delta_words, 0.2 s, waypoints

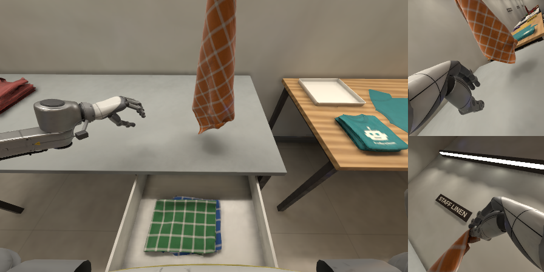R 55 -101 509, -48 59 66, -34 -81 48, 0, tips 17 41 136, 27 55 136, 6 54 137, -11 51 131. L -267 413 449, 35 88 33, -65 48 -59, 37, tips 14 -24 134, 25 -77 135, 6 -77 135, -11 -78 131. Base. Head 0 49. Camera 1362, 0 75 66, 100 0 0

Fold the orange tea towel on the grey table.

R left 1 up 3 near 2 tipaway 0t503523491i496488495m500493496r500500500 L right 0 tipaway 0 open 1t500500500i501499500m500501500r500500500 B500500500 E500500
